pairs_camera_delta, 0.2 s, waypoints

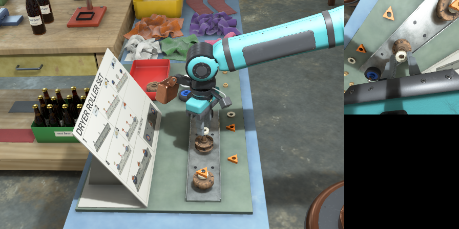R 93 40 1223, 7 80 60, -56 53 -64, 26. Camera 882, -7 -80 -60

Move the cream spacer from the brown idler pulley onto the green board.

position x=+53 y=-16 z=+8 rotation rx=+0.2 ry=+0.0 rz=+0.2 grip=-26
